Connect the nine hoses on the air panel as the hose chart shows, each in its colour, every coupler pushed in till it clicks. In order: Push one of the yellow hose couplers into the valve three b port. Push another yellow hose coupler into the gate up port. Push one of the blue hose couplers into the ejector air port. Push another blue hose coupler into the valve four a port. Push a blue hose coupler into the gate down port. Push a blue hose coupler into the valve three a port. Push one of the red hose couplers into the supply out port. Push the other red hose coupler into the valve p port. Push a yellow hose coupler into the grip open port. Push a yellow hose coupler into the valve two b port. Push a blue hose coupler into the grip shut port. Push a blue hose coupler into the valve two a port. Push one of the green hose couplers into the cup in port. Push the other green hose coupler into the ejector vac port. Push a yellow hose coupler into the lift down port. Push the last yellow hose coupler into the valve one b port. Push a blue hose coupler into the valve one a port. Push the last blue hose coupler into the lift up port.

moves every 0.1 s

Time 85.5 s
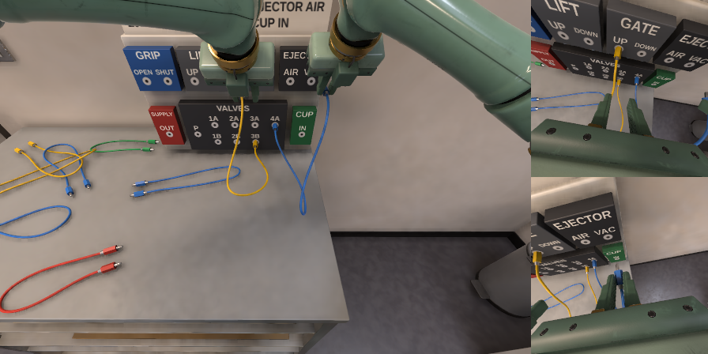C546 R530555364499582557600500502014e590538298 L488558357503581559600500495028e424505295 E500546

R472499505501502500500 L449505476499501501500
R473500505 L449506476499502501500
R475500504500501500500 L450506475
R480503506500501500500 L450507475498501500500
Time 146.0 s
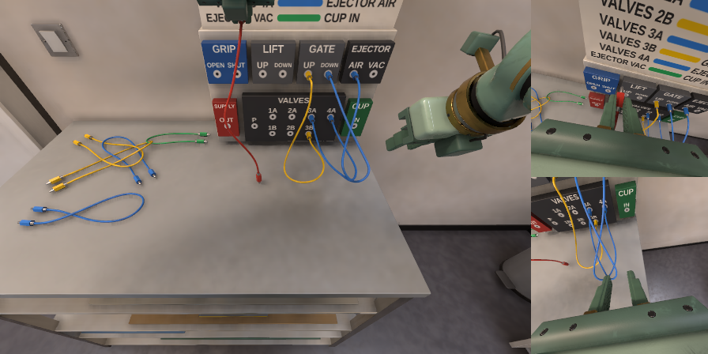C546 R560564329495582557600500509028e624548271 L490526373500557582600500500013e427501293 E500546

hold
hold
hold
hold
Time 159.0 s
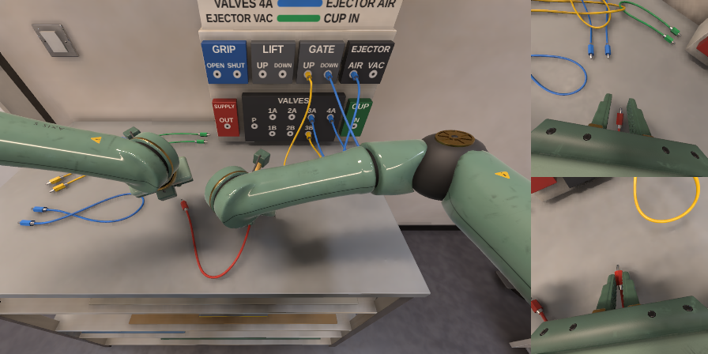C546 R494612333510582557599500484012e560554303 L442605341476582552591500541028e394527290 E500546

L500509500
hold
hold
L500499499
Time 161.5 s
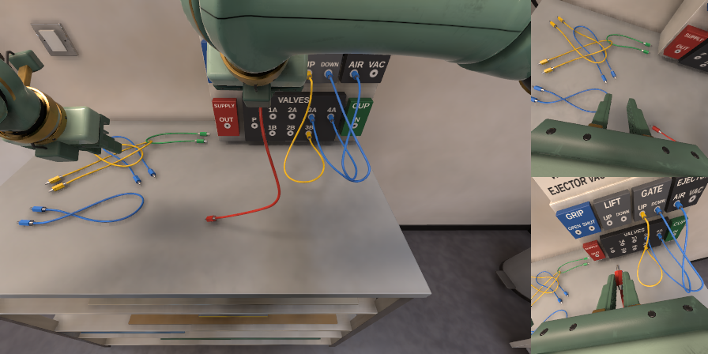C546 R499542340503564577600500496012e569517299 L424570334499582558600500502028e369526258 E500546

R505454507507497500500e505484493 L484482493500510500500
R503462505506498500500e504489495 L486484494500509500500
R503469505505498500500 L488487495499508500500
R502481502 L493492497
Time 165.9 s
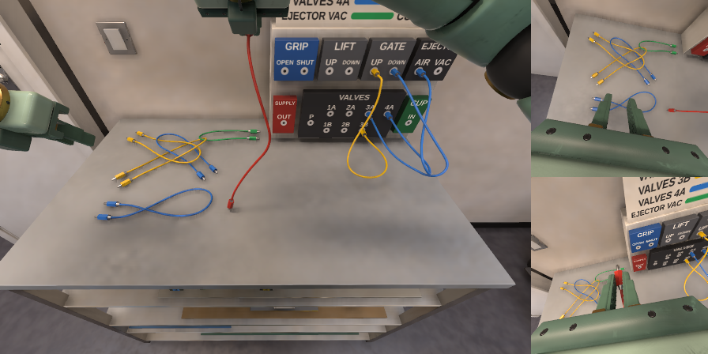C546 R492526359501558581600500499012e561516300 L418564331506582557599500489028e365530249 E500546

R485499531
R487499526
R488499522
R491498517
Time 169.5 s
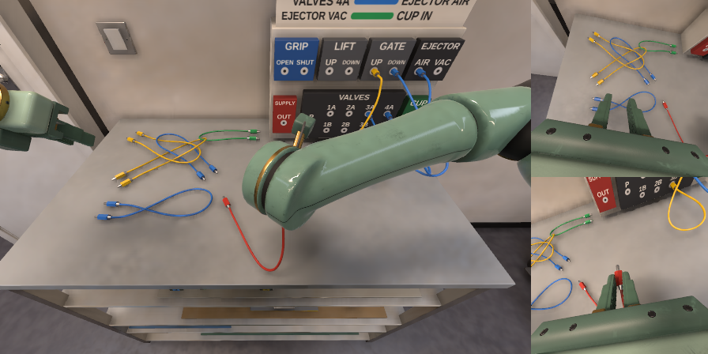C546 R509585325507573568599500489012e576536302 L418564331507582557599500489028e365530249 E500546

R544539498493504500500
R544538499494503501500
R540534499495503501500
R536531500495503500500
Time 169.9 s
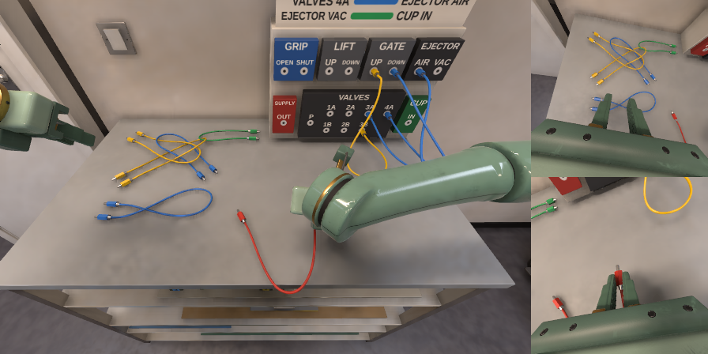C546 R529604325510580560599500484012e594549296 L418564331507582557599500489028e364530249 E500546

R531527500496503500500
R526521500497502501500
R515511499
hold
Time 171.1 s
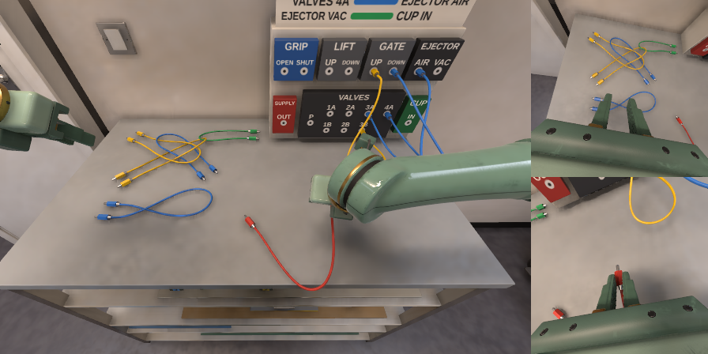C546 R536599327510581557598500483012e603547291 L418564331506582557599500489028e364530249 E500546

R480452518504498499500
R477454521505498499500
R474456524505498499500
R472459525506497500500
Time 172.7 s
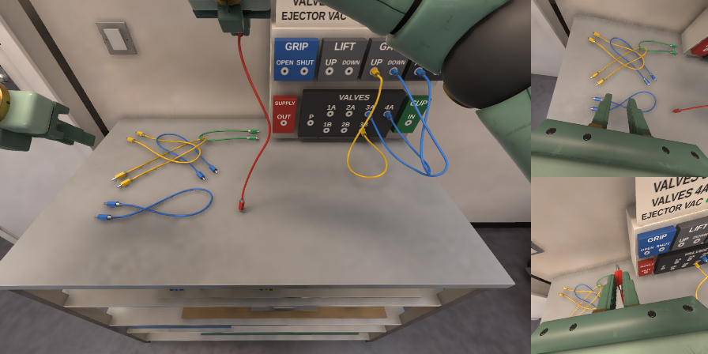C546 R488529370502560580600500498012e552518300 L418564331506582557599500489028e365530249 E500546

R491486509
hold
hold
hold
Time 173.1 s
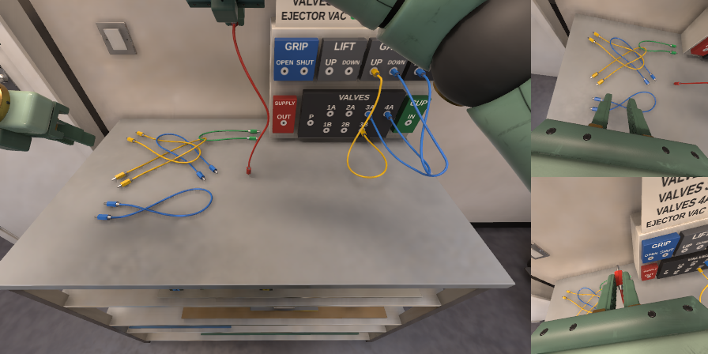C546 R486526373501557582600500499012e549517299 L418564331506582557599500489028e364530249 E500546

hold
hold
hold
hold
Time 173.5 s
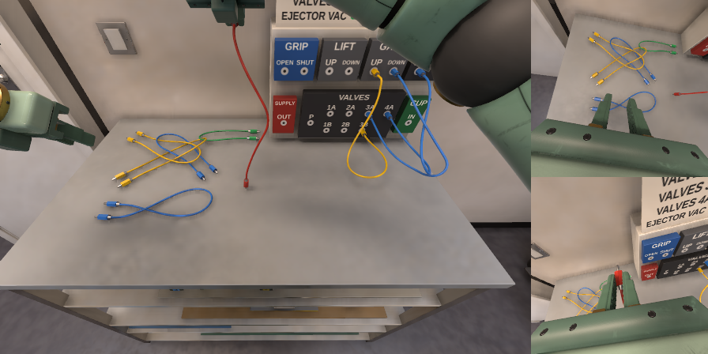C546 R486526373501557582600500499012e549517299 L418564331506582557599500489028e365530249 E500546

hold
hold
hold
hold
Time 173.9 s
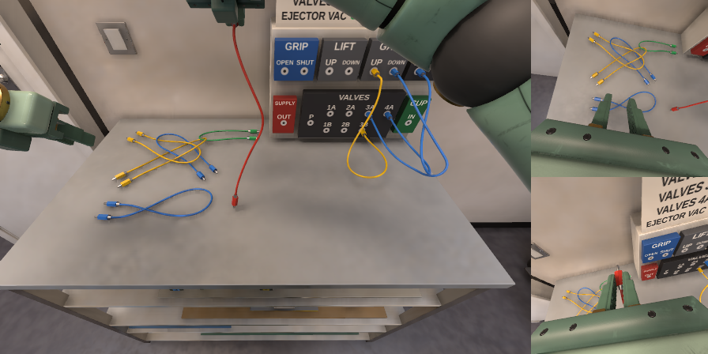C546 R486526373501557582600500499012e549517299 L418564331506582557599500489028e365530249 E500546

R500502499
R500504499
R500505499
R501505499
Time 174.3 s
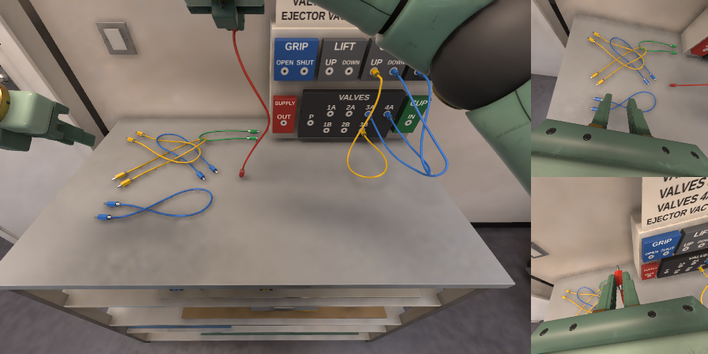C546 R486528372501557582600500499012e549518300 L418564331506582557599500489028e365530249 E500546

R501505500
R500505500
R500504499
R500503499
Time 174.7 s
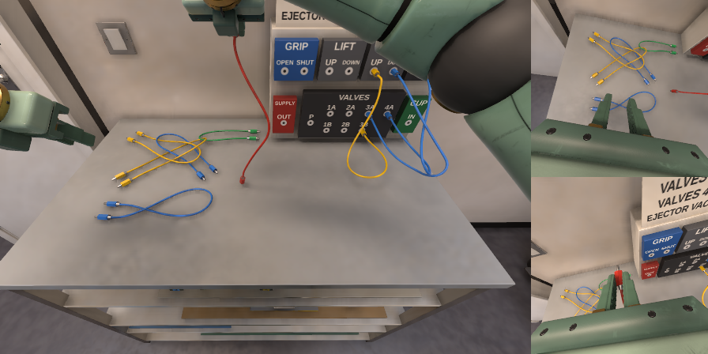C546 R486530372501557582600500499012e550519300 L418564331506582557599500489028e365530249 E500546

R501504499
R501504500
R500504500
R500504499
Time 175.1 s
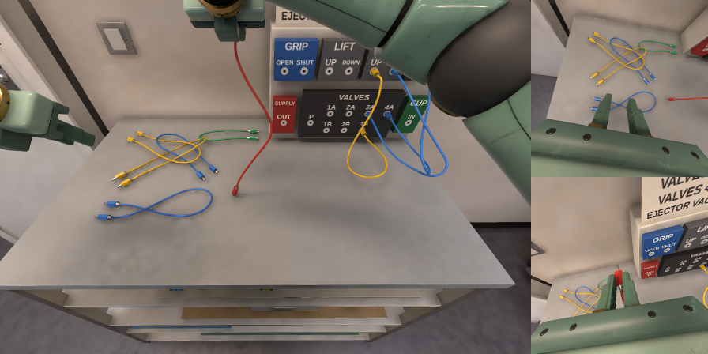C546 R486532373501557582600500499012e550521301 L418564331506582557599500489028e365530249 E500546

R500504499
R500504499
hold
hold
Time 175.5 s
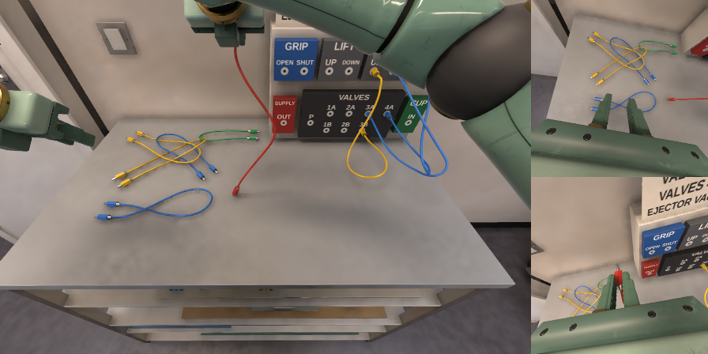C546 R486534373501557582600500499012e550522301 L418564331506582557599500489028e365530249 E500546

hold
hold
hold
R502511485499500500500
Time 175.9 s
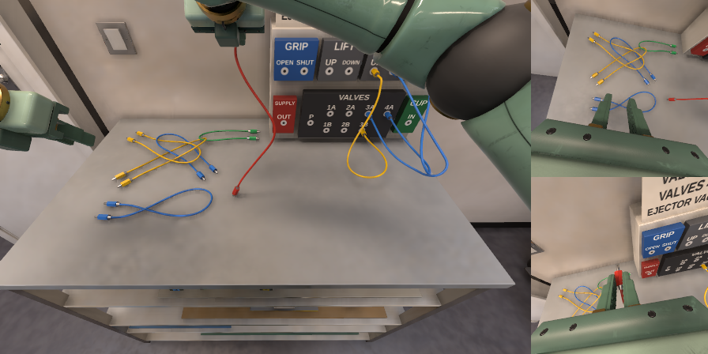C546 R486534372501558582600500498012e551521301 L418564331506582557599500489028e365530249 E500546

R503522470498501500500
R504529461497501500500
R504533455496502500500
R504535453495502500500
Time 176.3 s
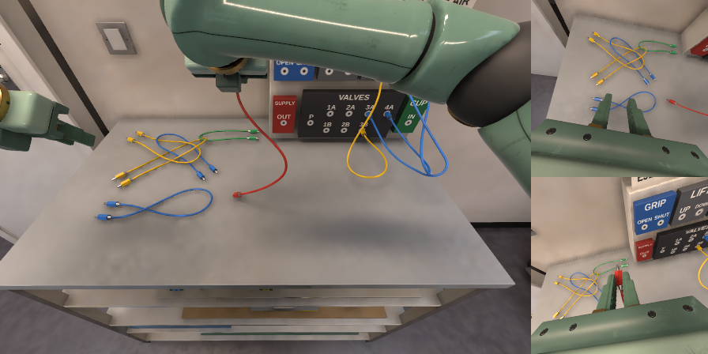C546 R487547354502560580600501497012e557524302 L418564331507582557599500489028e364530249 E500546

R505536454495502500500
R507537455495502499500
R511539457494502499500
R518541461494503500500
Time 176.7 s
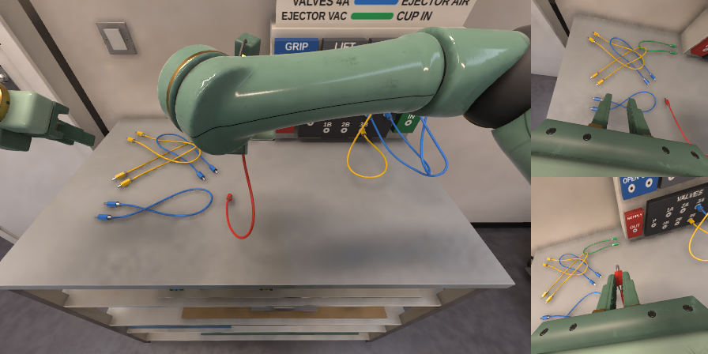C546 R491564335504566575600500495012e561525302 L418564331507582557599500489028e365530249 E500546

R524542468494503500500
R530543475493503500500
R535543482493504500500
R540542489493504501500
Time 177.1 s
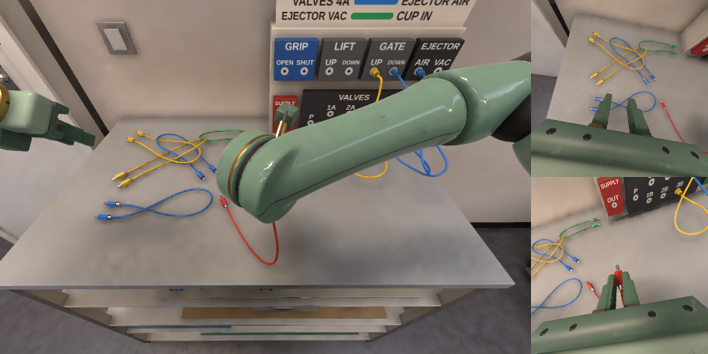C546 R505583326507572569599500490012e569529303 L418564331507582557599500489028e365530249 E500546

R542540495493504501500
R544539498494503500500e542532492
R543537499494503500500
R540534499495503500500
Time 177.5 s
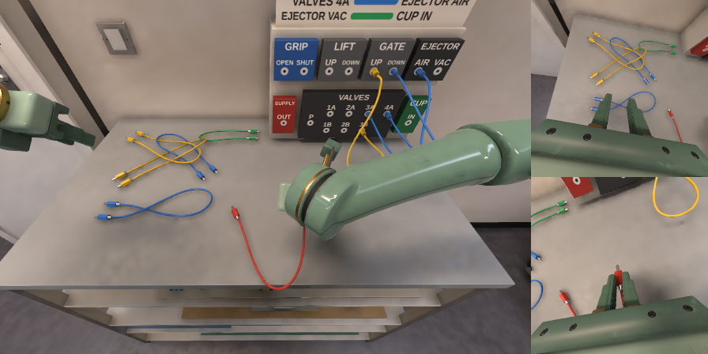C546 R521598325509578562599500486012e588543299 L418564331507582557599500489028e364530249 E500546

R536531500495503501500
R531526500496503501500
R525521499497502500500
R514512499498501500500
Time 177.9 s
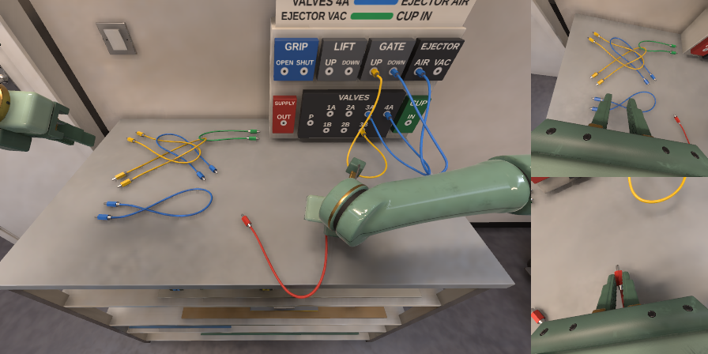C546 R536611325511582557598500482012e601551292 L418564331507582557599500489028e364530249 E500546

hold
hold
R500499500
R500499502
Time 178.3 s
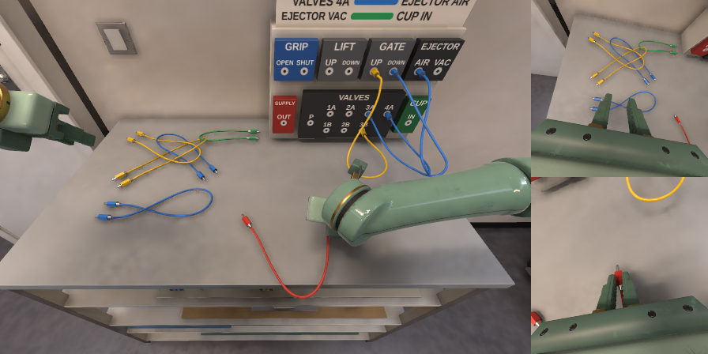C546 R537611325511582556598500481012e602551291 L418564331506582557599500489028e364530249 E500546

R499496511
R497494521
R497499525
R498508523
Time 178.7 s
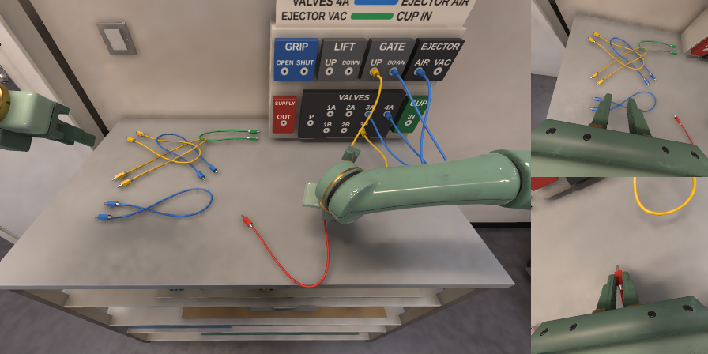C546 R536611334511582556598500481012e601551292 L418564331506582557599500489028e365530249 E500546

R498515516
R499518507
R500512501
hold
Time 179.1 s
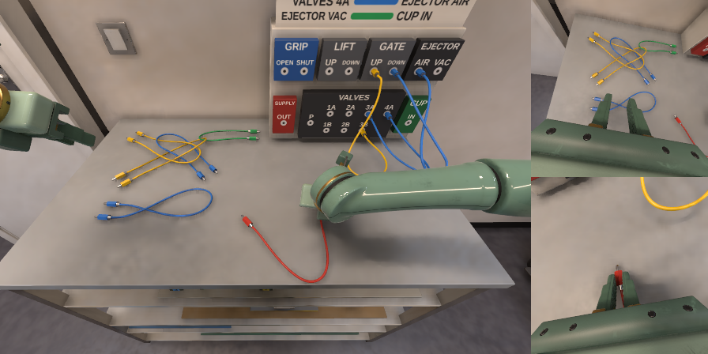C546 R535617338511582556598500481012e599555292 L418564331506582557599500489028e364530249 E500546

R500500499
hold
hold
hold
hold
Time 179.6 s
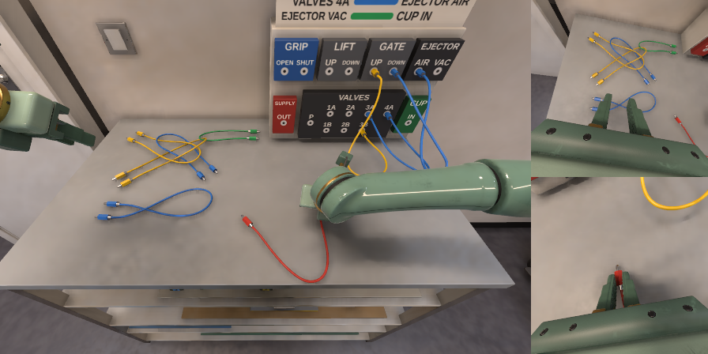C546 R535617337511582556598500481012e599555292 L418564331506582557599500489028e364530249 E500546

hold
hold
R500500500500500500516
hold
hold
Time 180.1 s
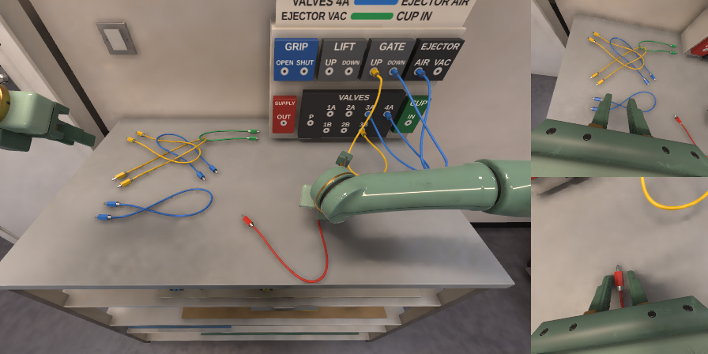C546 R535617338511582556598500481028e599555292 L418564331506582557599500489028e364530249 E500546

hold
R500491499
R501474499
R503459499500499500500
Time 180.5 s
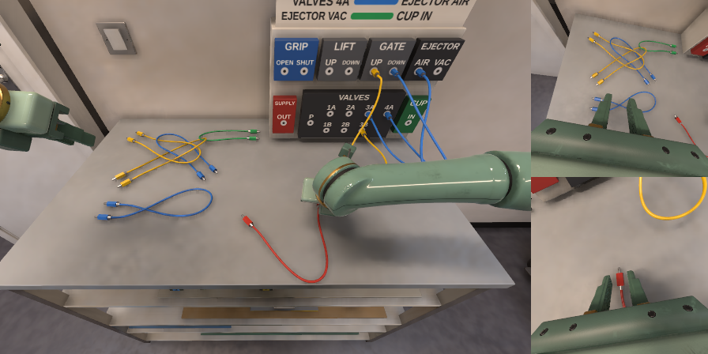C546 R536610337510582556598500482028e600553292 L418564331506582557599500489028e365530249 E500546

R508450498500498500500
R515447497500496500500
R523449495500494500500
R529453492500493500500
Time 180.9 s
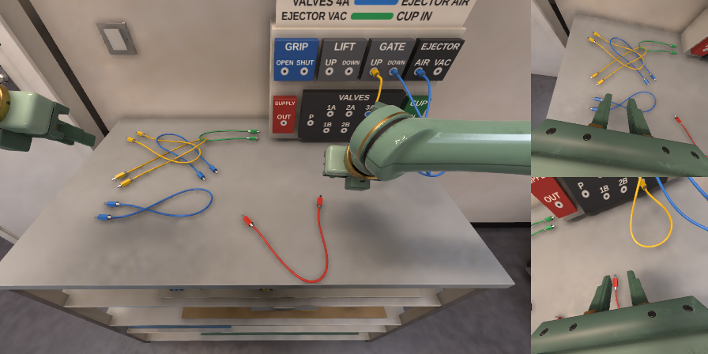C546 R542590336507582557599500488028e609540287 L418564331507582557599500489028e365530249 E500546

R535457491500491500500
R537461491500490500500
R535464491500491500500
R531468492500492499500
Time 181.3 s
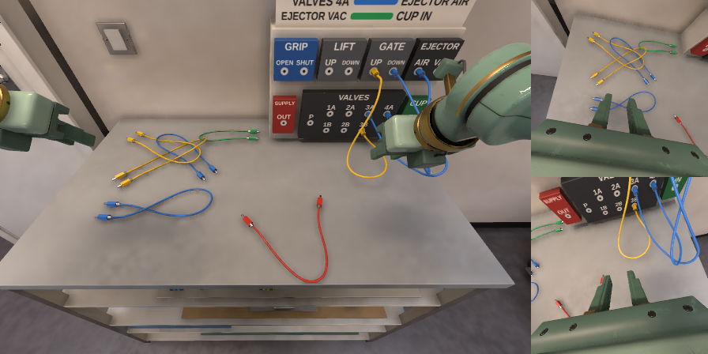C546 R559571332498582558600501503028e624535270 L418564331507582557599500489028e364530249 E500546

R526473493499493499500
R519480495500495500500
R509490498500498500500
hold
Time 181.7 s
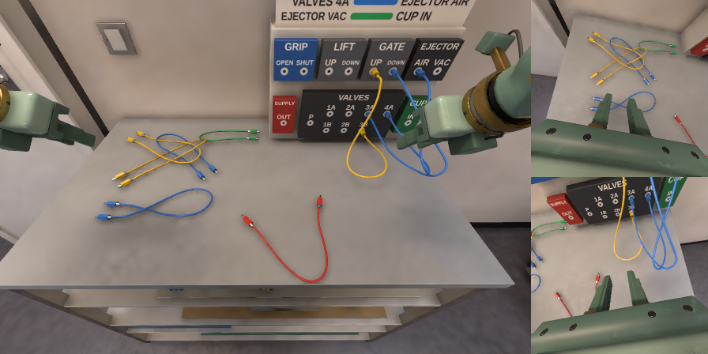C546 R565564330494582557600500510028e629534261 L418564331506582557599500489028e364530249 E500546

hold
hold
R493506501500501500503 L531495509490501494503
R485513503500502500500 L562490519479501487500
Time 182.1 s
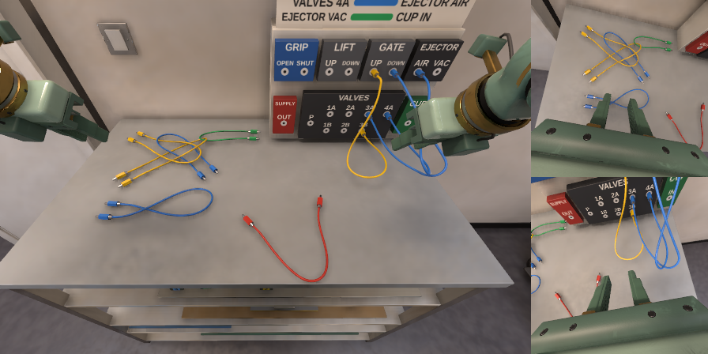C546 R563565331495582557600500508031e629534263 L427562334512587548599492488031e367526255 E500546

R482519506500502500500 L578491524476499484500
R479521506500502500500 L581494520479497484500e550471558
R476520504500502500500e485501522 L573501510487493488500e544481543
R475521504500502500500 L560510501495490494500e536488530
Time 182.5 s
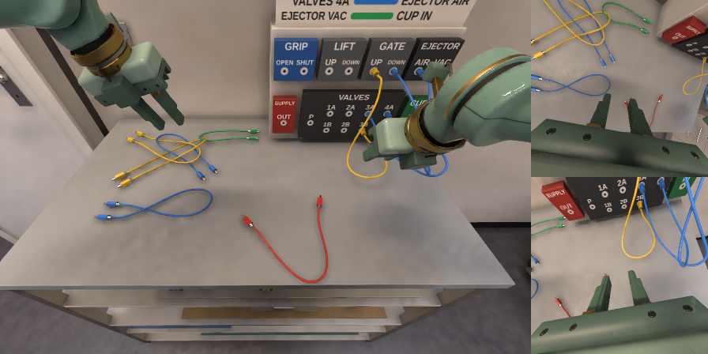C546 R554574333497582557600500505031e622535272 L457561340526593525596473499031e387512278 E500546

R474522505501503501500 L548518494502489500500e531487520
R475524505500503501500 L539525488507488505500e530483514
R477525504500502500500 L532530482510486510500
R480526504 L528532479511485513500
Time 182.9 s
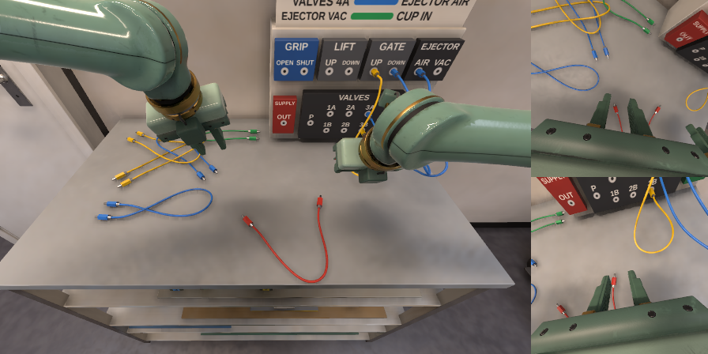C546 R542586336500582557600500501031e614538283 L476574335510592538597482518031e403505286 E500546

R484527503500501500500 L527533478511485513500
R487527502 L526534479510485513500
R490525501501501501500 L522536482508487511500
R493523500 L519539485507489509500
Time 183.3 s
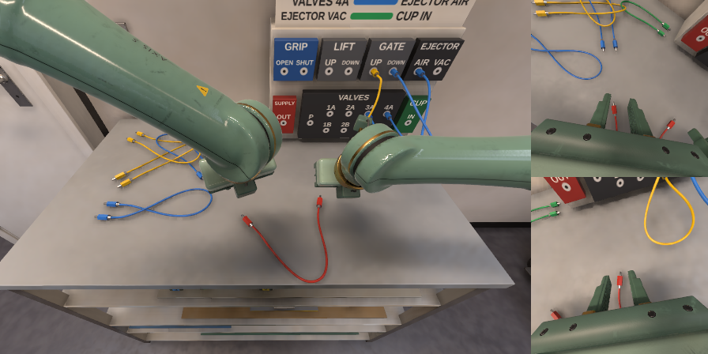C546 R537598337500582558600500499031e607545288 L487590326484585550593497536031e435498292 E500546

R496521500500500500500 L513539489504492506500
R498519500 L508536493502495503500
R497516500500500500500 L504530496501497502500
R498513500 L502523498501499501500
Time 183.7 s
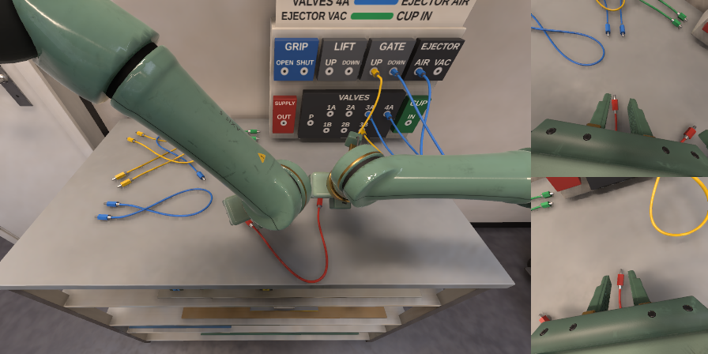C546 R536606337501582557600500499031e606551289 L490605323475582552590501543031e453506295 E500546

R500507499 L501513499
hold
hold
hold
hold
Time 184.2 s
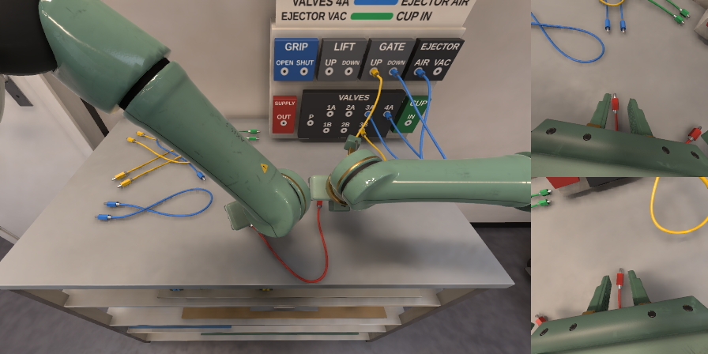C546 R536608337501582557600500499031e606552288 L490607323475582552590500543031e455508296 E500546

R498507500503502500500 L499509498
R497514500505503500500 L499517496
R498517500505502500500 L499519497e499520509
R499515500504501500500e498508500 L500517498500501500500e493524511
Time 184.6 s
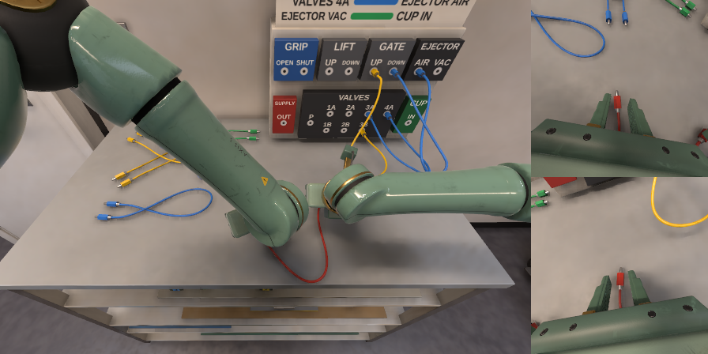C546 R535613337502579562600500496031e604556289 L490613322475582552590500543031e455513298 E500546

R499513499e497506501 L500515499e493521509
R499509499 L500511499e496516506
R500505499 L500505499
L500501499
